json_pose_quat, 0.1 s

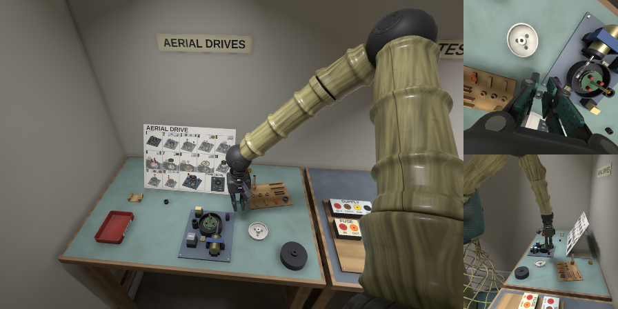R 614 -324 926, -1 -1 -100, 33 94 -1, 17. Base. Head -28 39. Camera 126 -41 1633, 69 -36 -63, -46 -89 0
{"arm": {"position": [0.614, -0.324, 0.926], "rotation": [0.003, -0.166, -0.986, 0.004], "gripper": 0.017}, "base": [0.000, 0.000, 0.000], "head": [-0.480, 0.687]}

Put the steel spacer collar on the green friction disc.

{"arm": {"position": [0.612, -0.270, 0.943], "rotation": [0.004, -0.166, -0.986, 0.002], "gripper": 0.011}}
